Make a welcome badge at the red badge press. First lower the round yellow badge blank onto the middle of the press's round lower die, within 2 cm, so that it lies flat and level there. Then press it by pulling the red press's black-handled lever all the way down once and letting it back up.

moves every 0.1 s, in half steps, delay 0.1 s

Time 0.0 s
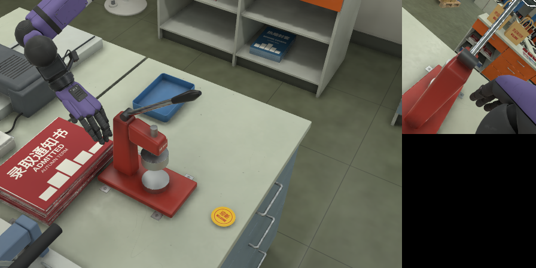C544 R436727483500600500586500450093t515490622i521603619m504605623r487605619l472601598e442645546

hold
Rm500499500
Ri498500500m500485501r500493502l500498501
Ri496500500m500461494r500464501l501481507
Ri495500500m501442477r501442485l504457503
Rm502448466r503438464l509439482
Rm502469470r504460461l509451468
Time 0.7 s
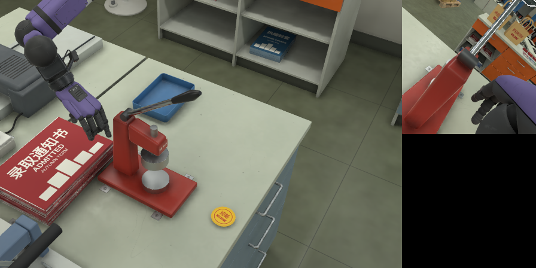C544 R436727483500600500586500450071t515490622i517603619m505548605r488549608l475560603e442645546

Ri499500500r503483471l507473470
Rm501497493l503492483
Rt500501500i500499500
R499500498500504500500t500509500i499492502r500499497l501500497
R497500497501512497500t500512500i499490503
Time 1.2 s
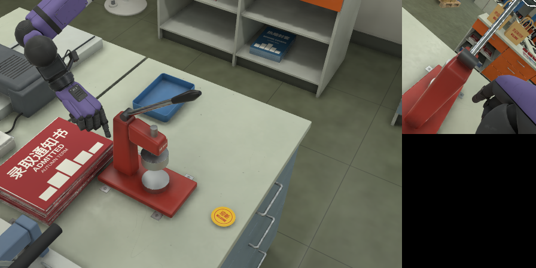C544 R436727483500600500586500449064t515491622i516602619m506537587r491532579l481532572e442645546

R494500496501522496500t500511500i500490503r500500499l501500499
R492498495500530494500t500499500i500493502m500499499r500500499l501500499
R494500494499534492500t500497500m500499498r500500498
R491500493501536491500t500502500i500499500m500500499r500500499l501500500
R492500495501538491500m500500499r500500499l501500500
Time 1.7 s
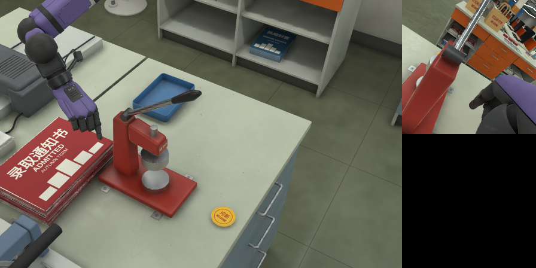C544 R434727481505600500572496431050t515498622i515590622m506536586r491531577l482532570e444649550

R491500499499538492500i500501500r500499499l501500499
R494502502499538492500t500503500i500499500m500499499r500499498
R494502502500536494500t500501500i500501500m500500501r500500501l500500501
R496502506500536494500
R495504510498538494500i500501500
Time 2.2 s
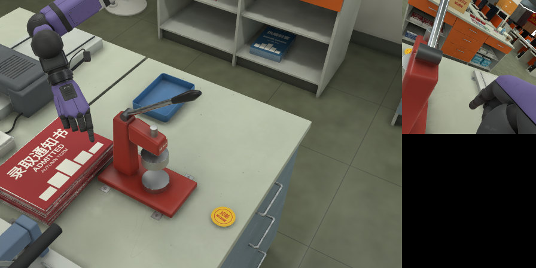C544 R433727481512599497542492409045t515504622i515591622m506536586r492531578l482532570e453659560

R497506516498538494500
R499506520500538494500
R499506526500538494500
R503508531498536494500
R507510538496536495500
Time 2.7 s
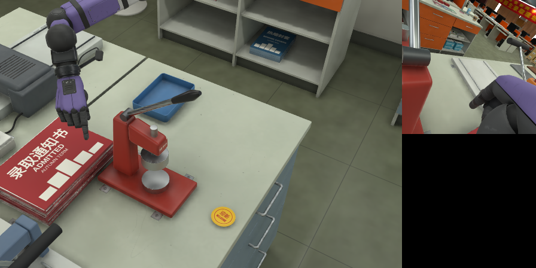C544 R432728486516598492511490401045t515504622i515591622m506536586r492531578l482532570e464666569

R510510545496538495500
R517512558497538492500
R526514567497536492500
R535516574495536493500
R546518579493536492500
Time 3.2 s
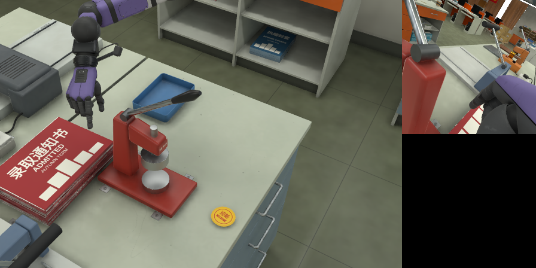C544 R438731502518597482475487404045t515504622i515591622m506536586r492531578l482532570e489673586

R555518576491536488500
R562516565491534486500
R565514551489534487500
R566512536489534487500
R565508521491532486500
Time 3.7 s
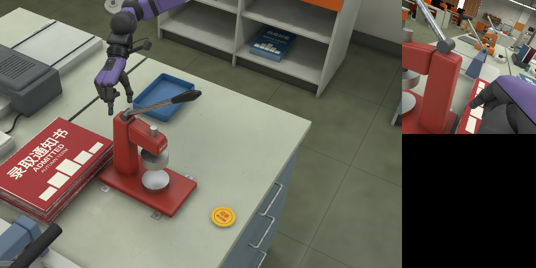C544 R454735517521592467445484418045t515504622i515591622m506536586r492531578l482532570e518669597

R560506508491530486500
R551504501491528486500
R544504497493524488500
R532500495495520491500
R526500495497516492500
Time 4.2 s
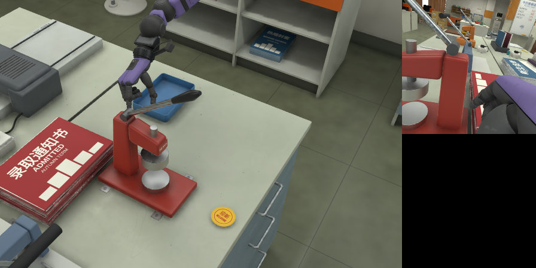C544 R466735517523587456426486435045t515504622i515591622m506536586r492531578l482532570e524664615

R516500498498512494500
R506500498
hold
hold
hold
B502500500
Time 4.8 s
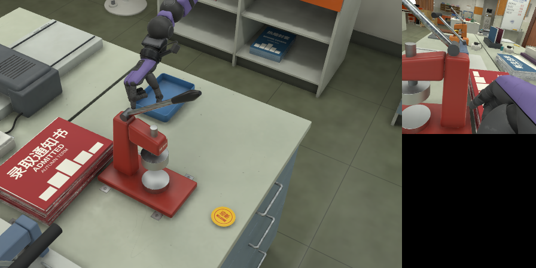C544 R469736516522586454422488439045t515504622i515591622m506536586r492531578l482532570e520663621

B510500500
R502500499 B523500500
B536500500
B547500500
B556500500
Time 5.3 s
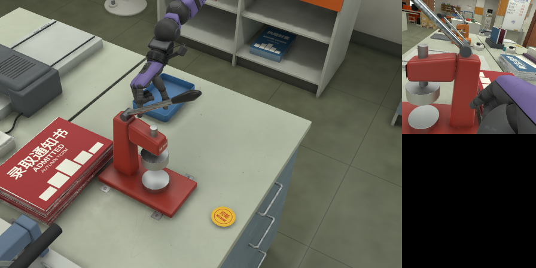C544 R476736512522586454422488439045t515504622i515591622m506536586r492531578l482532570e527663617

B563500500
B566500500
B567499500
B566499500
B562500500
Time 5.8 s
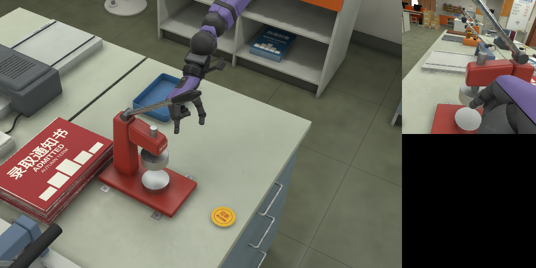C544 R503736496522586454422488439045t515504622i515591622m506536586r492531578l482532570e554663601

B555500500
B546500500
B535500500
B523500500
B510500500
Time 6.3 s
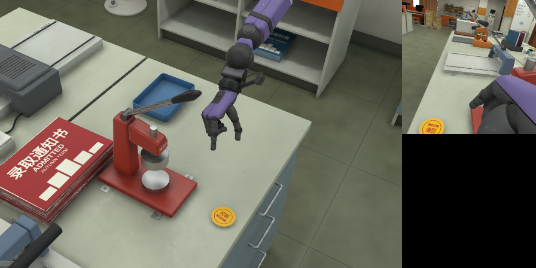C544 R527736482523586454422488439045t515504622i515591622m506536586r492531578l482532570e578663587

hold
hold
hold
hold
hold
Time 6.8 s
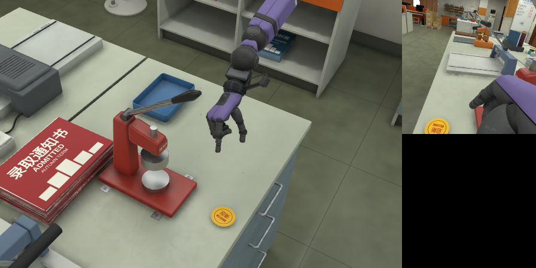C544 R529736481522586454422488439045t515504622i515591622m506536586r492531578l482532570e580663586

R497508492499506498500
R495516485501512496500
R490524478500520494500
R490528472499526492500
R488534466497530492500
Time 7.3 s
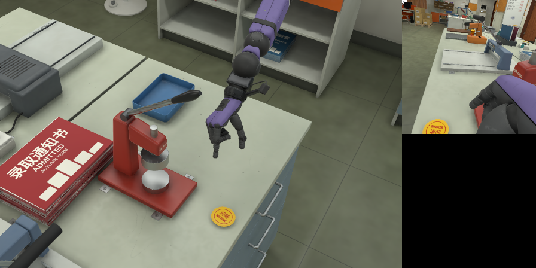C544 R528739477521585452416491447045t515504622i515591622m506536586r492531578l482532570e571664588

R486536462498532490500
R488536460498534490500
R488536460498534490500
R490532467499528492500
R492524477500520494500
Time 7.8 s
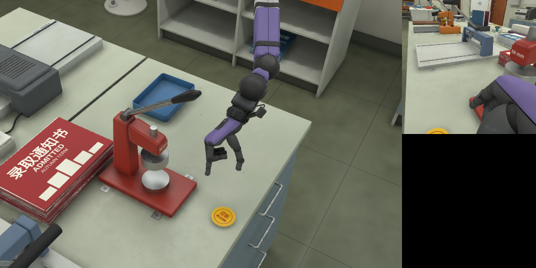C544 R524748467514582445404498474045t515504622i515591622m506536586r492531578l482532570e554670578

R496512489501512497500
R498504494
R500502500
hold
hold
R500506500e500506500
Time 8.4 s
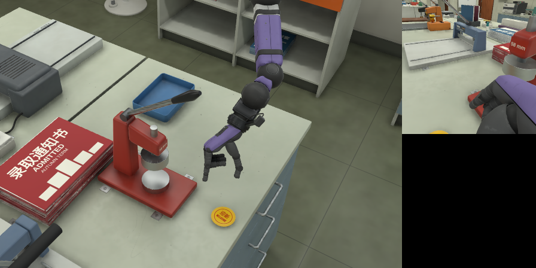C544 R523751465511582444402500481045t515504622i515591622m506536586r492531578l482532570e553671571

R500522500e500522500
R500538500e500538500
R500544500e501544502
R500538500e501542502
R500524500e499528503
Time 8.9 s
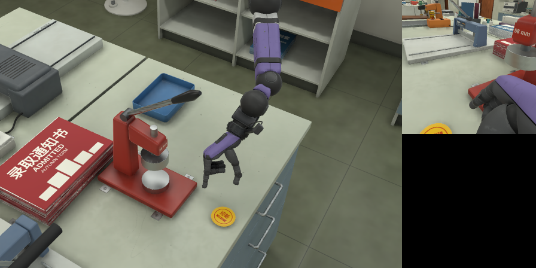C544 R523759465511582444402500481045t515504622i515591622m506536586r492531578l482532570e553680571

R500510500
hold
hold
hold
hold
R502508489
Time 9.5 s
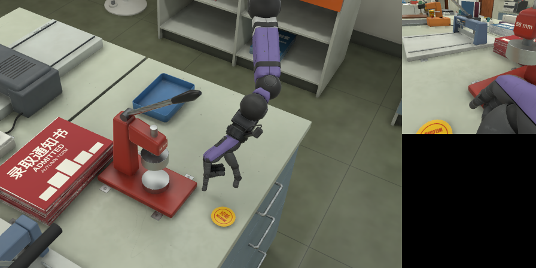C544 R523761465511582444402500481045t515504622i515591622m506536586r492531578l482532570e553681571

R506516476
R512526455
R513536448
R513540447
R510542458500500500500
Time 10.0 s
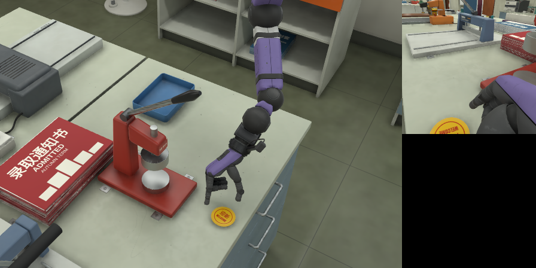C544 R526768454511582444402500481045t515504622i515591622m506536586r492531578l482532570e553683557

R506538475
R503530486
R501522497
R500514500
hold
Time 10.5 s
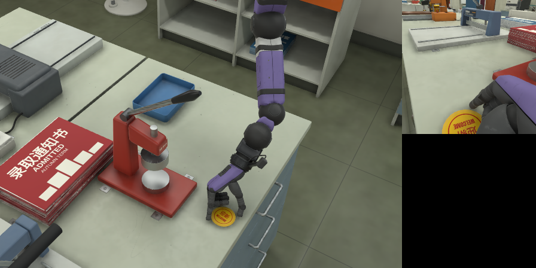C544 R527774450511582443402500481046t517503622i515591622m506536586r492531578l482532570e554683549

hold
hold
R501508497t497505495i499496496
R501510497t497506492i500495494
R501510496t497506493i500495493
R501510497t498503495i500494493
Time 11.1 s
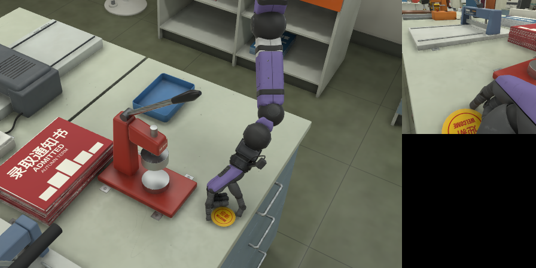C544 R527775450511582444402500480040t516508616i515589618m506536586r492531578l482532570e554683547

R502508499t500507492i500494493
R500506500500500500500t499504499i500497501r500500499
R500506500t498506500i500494503m500499498r500499497l501500498
R500506500i500493504m500498496r500499496l502499496
R502508499t499507499i500493499m500498496r500499496
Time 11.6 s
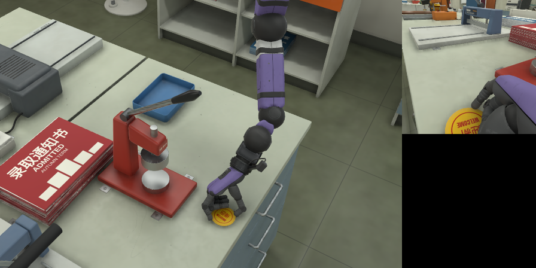C544 R527776449511582443402500481034t516511612i515585615m506536585r492531577l482532569e554683546

Rm500498496r500499496l502499496
Rm500498496r500499496l501499496
Rt499505499m500499496r500499496
Ri500493499m500499496r500499496l501500497
Rt498505499i500492499m500499496r500499496l501500497
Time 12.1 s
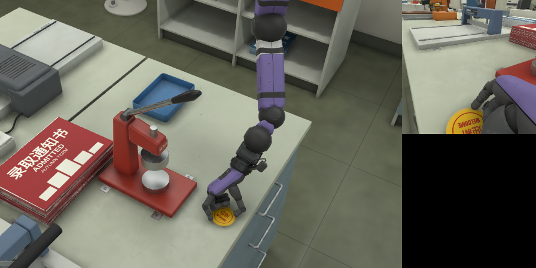C544 R527776449511582443402500480031t517513610i516584613m507533578r492529571l483530562e554683545

R499506504i500492500m500499496r500499496l501500497
Rm500499496r500499496l501500497
R499504504t499506500m500500496r500500496
R501502504
R501500504m500500497r500500497l500501499
R501498504
R499498504
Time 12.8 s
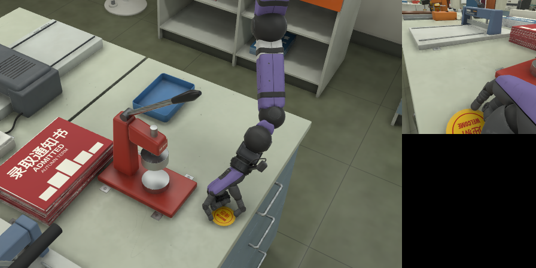C544 R527776449511582443402500480030t516513611i515584614m507532572r492528566l483531558e554683546

R499496503m500501499r499501498
R499492503
R500488500r500501498
R500484500r500500498l501500500
R499478498
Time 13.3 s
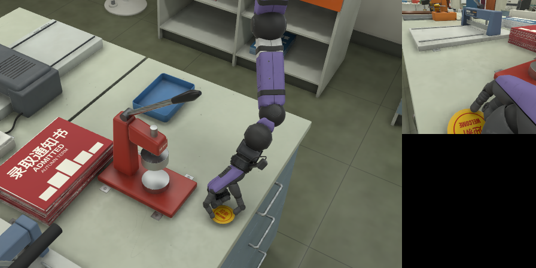C544 R527774450511582444402500480027t516515611i515580614m507533570r492529565l483531557e554683548

R500480500
R501484502
hold
hold
R499500498
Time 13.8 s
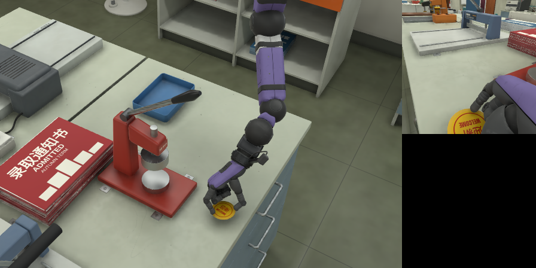C544 R527770450511582444402500480027t516515611i515580614m507533570r492529564l483531556e554683551

hold
hold
hold
R493494509498504501500
R484486521498510501500
R470478541496520501500
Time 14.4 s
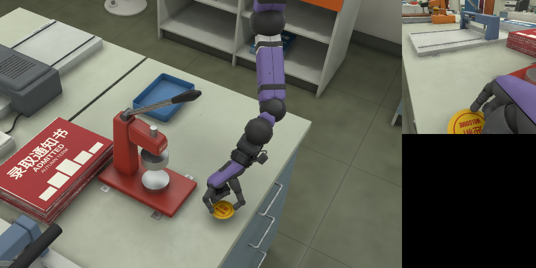C544 R526769451510581443402500482027t516515611i515580614m507533570r492529564l483531556e554683552

R456472554494528502500
R445474567494534500500
R441480572494536500500
R441488572492538503500
R441494572492538503500
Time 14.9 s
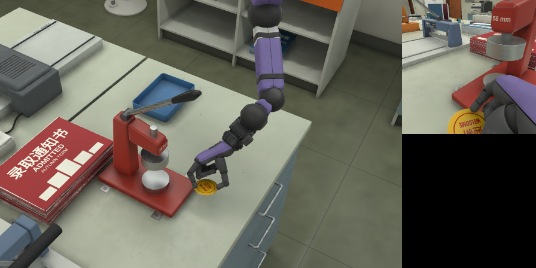C544 R513763466494579438400499509027t516515611i515580614m507533570r492529564l483531556e553683561

R440498570492538503500
R439500573494538502500
R444500569494536502500
R448498563494534502500
R460498548494526502500
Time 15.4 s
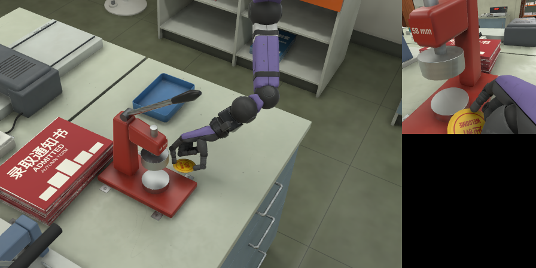C544 R497762485472574439409499541027t516515611i515580614m507533570r492529564l483531556e553682565

R473500531496518501500
R488500515
hold
hold
hold
R489502487
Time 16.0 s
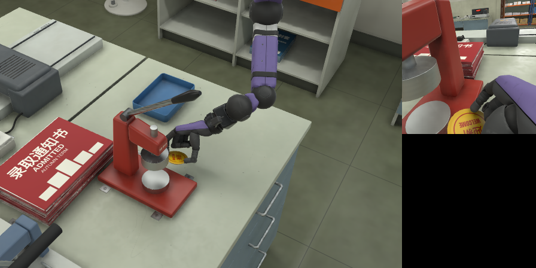C544 R492762491465573441414500551027t516515611i515580614m507533570r492529564l483531556e554682565

R476502475
R463502456
R456504450
R456504448
R463508458
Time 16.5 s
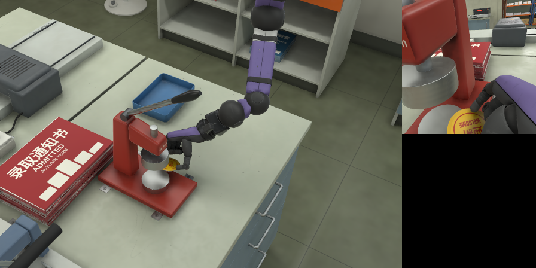C544 R484763481465573441414500551027t516515611i515580614m507533570r492529564l483531556e554683553

R475512471
R484514480
R492512490
R497508497
R500504500
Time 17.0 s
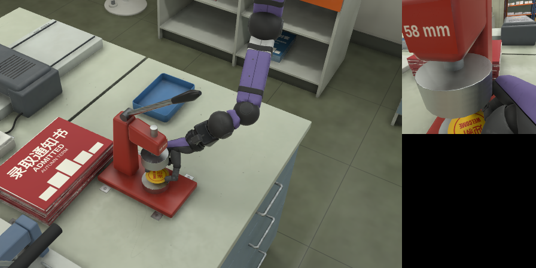C544 R479765475465573441414500551027t515515611i515581614m507533570r492529564l483531556e552683546

hold
hold
Rt499502500i500498500r500500499
Rt500499500i499500500r500500499l499500500
R501502502t500499502i500501502r499500500l499500500
Rt500497505i500501505r499500500l501500500
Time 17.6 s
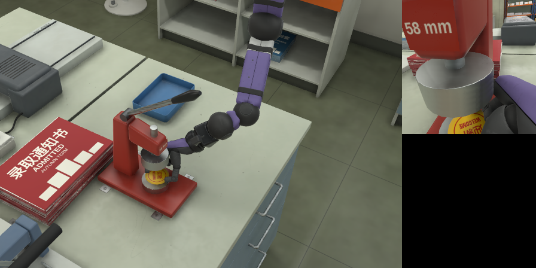C544 R479765475465573441414499551027t515514611i516580614m507533570r492529564l483531556e552683546

Rt500496507i500505508r500500501l501500500
Rt500493509i500508507m500500504r500500503l501500502
Rt494493506i499510503m500502509r500501507l500500507
Rt496494503i499508499m500501507r500501505l500501510
Rt499495501m500503512l500500506
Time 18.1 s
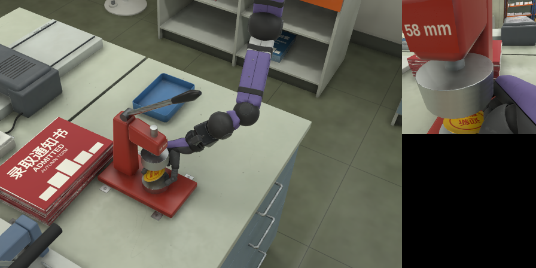C544 R479766475465573441414499551041t514505621i516589622m507533576r492529569l483531560e552683546

Rt502496501m500502508r499502505l500500506
Rt504497500i499500500m500502507r499502505l500500505
Rt502499500i500500501
Rt500501500m500501502r500501503
Rr500500502l500501502
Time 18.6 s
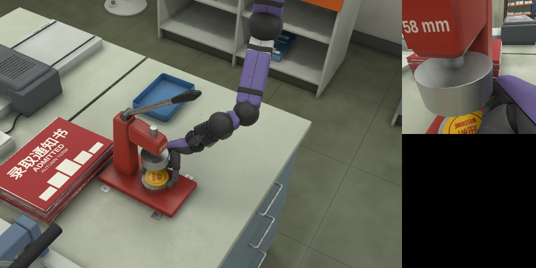C544 R479766475465573441414500551048t516501622i515593621m507536586r491531576l482531568e552683546

R500498500l500501502
R503496501
R504496505
R505494507
R505494509
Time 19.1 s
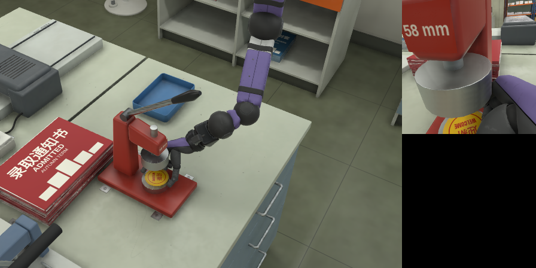C544 R479765476465573441414500551048t515502622i515593622m507537587r491531578l482532570e552683547

R508496510
R515496518
R526494531
R540492545
R548490555
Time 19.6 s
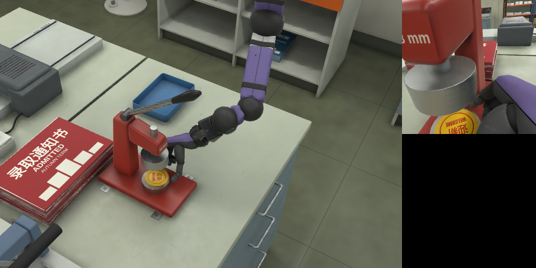C544 R484764481465573441414500551048t515502622i515593622m507537587r491531578l482532570e554683556

R544490550
R534492541
R519494523
R508498510
hold
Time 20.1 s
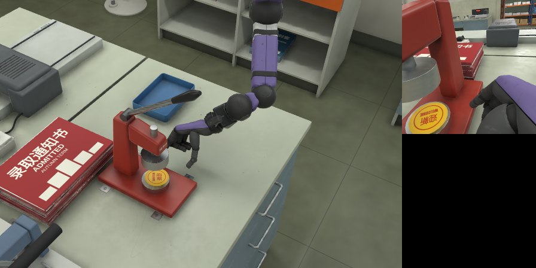C544 R493761491465573441414500551048t515502622i515593622m507537587r491531578l482532570e554682566

hold
hold
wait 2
Rt516507502i501507498m499503507r500500501
Rt544533496i504524491m498525528r499506515l500501505
Rt556559480i507537481m497572534r493546539l492520526
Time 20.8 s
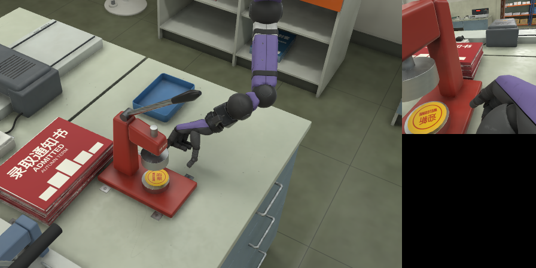C544 R493761491465573441414500551048t518503623i516594621m506537588r491531578l482532570e554682566

Rt539577461i509538474m499597511r492585530l482557530
Rt500576454i508525480m500587484r492595503l477576511
Ri505512488r498565483l485569487
Rt483522486i502500499m500513490l491532486
Rt493504499i500492507m500498502r500511490l498510492
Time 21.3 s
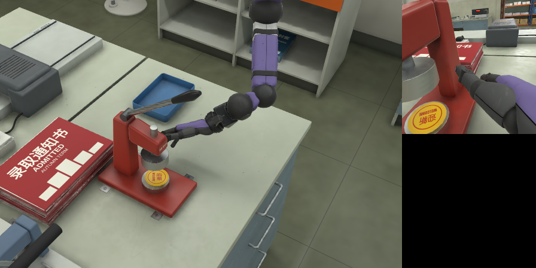C544 R493761491465573441414500551028t566598576i526639595m504643603r482628605l460605594e554682566

Rt501498502i498477515m500483512r500498501l499499500
Rt504495504i498467514m500467515r501479511l503490506
Rt505495504i498464509m500459511r503461514l507475510
Rt504495503i499474503m500464504r503462509l508468508
Ri499486500r502471501l506474503
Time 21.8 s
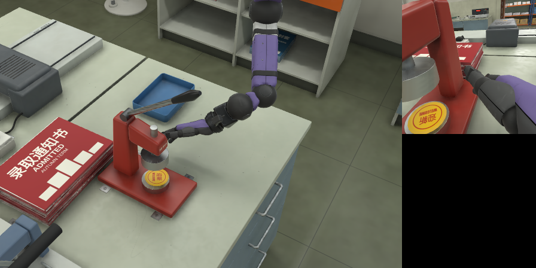C544 R493761491465573441414500551000t562598578i524606611m504614617r484616609l461604593e554682566

Ri499492499r501485499l503484499
Rm500497499
R500498500i500497499
R505486496499494503500t500500501
R510472492496486506500
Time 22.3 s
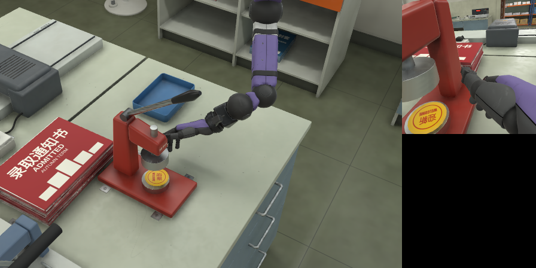C544 R493761491465573441414500551000t564595579i523589610m504593616r486587611l467577596e554682567

R516450490493476509500
R521434486490470512500
R524422489486468516500t500500499
R524414491485468518500
R525408493488468519500
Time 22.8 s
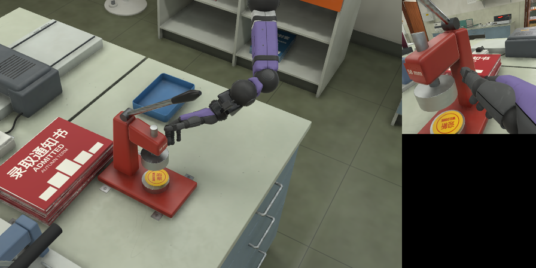C544 R497748488472566430406494532000t564595580i524589610m504593616r486587611l467576596e552679580

R526402495489468521500
R526398495487470524500
R526394497487472524500
R524392491489474527500
R521394488489476529500
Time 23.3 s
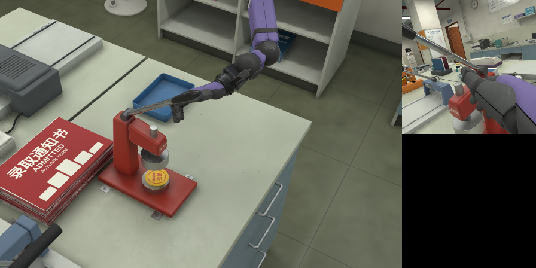C544 R504722487481554418403478508000t564595579i524589610m504593616r486587611l467576596e548671597

R518398481490478531500
R515404476492480531500
R510414469494484532500
R508422463494486532500
R501428451497484533500
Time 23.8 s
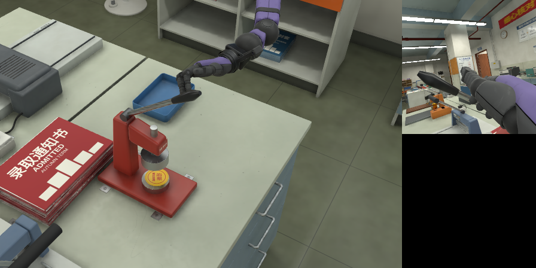C544 R508696481483544412412452493000t564595579i524589610m504593616r486587611l467576596e561667604

R497434444499486532500
R481452430499490526500
R469472420500492517500
R466496419501496508500
R473516427501498504500
